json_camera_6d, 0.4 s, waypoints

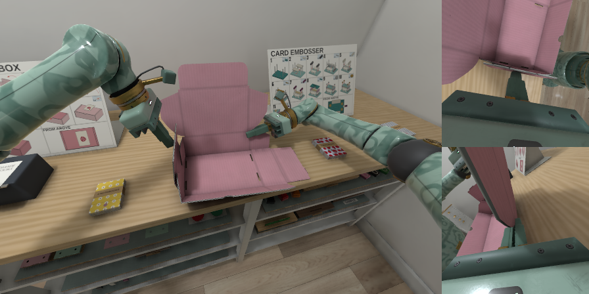R 97 -46 556, -94 35 2, -13 -40 91, 2. L -132 -13 415, 35 66 67, 14 66 -73, 0. Base. Head -16 42. Camera 408, 0 -74 -67
{"right": {"position": [0.097, -0.046, 0.556], "rotation": [-0.325, -0.850, -0.415, -0.127, -0.396, 0.910], "gripper": 0.002}, "left": {"position": [-0.132, -0.013, 0.415], "rotation": [0.928, -0.348, -0.136, 0.141, 0.664, -0.734], "gripper": 0.000}, "base": [0.000, 0.000, 0.000], "head": [-0.279, 0.734]}

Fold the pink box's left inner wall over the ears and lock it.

{"right": {"position": [0.096, -0.046, 0.556], "rotation": [-0.321, -0.850, -0.417, -0.125, -0.399, 0.909], "gripper": 0.000}, "left": {"position": [-0.131, -0.014, 0.415], "rotation": [0.927, -0.349, -0.137, 0.142, 0.664, -0.734], "gripper": 0.000}, "base": [0.000, 0.000, 0.000], "head": [-0.277, 0.734]}
